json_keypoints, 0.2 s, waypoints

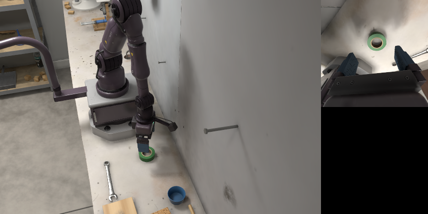R 219 79 88, 0 0 -100, 90 -43 0, 94. Camera 972 -75 909, -73 20 -66, 27 96 -1
{"arm": {"points": [218.8, 79.2, 208.1, 167.1, 103.4, 88.2, 269.9, 54.0, 88.1]}}

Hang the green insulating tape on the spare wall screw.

{"arm": {"points": [216.8, 79.6, 179.1, 163.7, 100.7, 59.2, 270.0, 59.6, 59.0]}}
